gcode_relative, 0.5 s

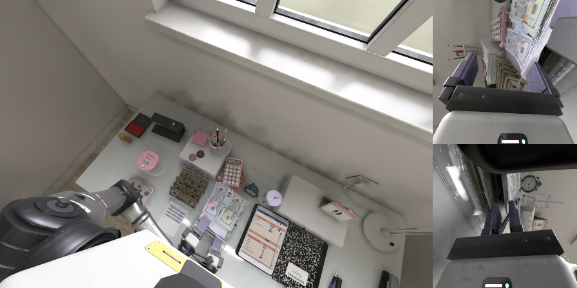R 86 -50 800, 91 8 -40, 40 3 92, 17. L 120 40 849, 93 -13 -35, -34 5 -94, 94. Base. Camera 209 27 1633, 32 17 -93, 48 -88 0

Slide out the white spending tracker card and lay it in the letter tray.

T1 G91 G1 X12.0 Y-1.6 Z-3.9 A-0.1 B-1.0 C0.0 S17.0
T2 G91 G1 X-11.0 Y1.6 Z4.4 A-0.7 B-2.9 C0.0 S94.0
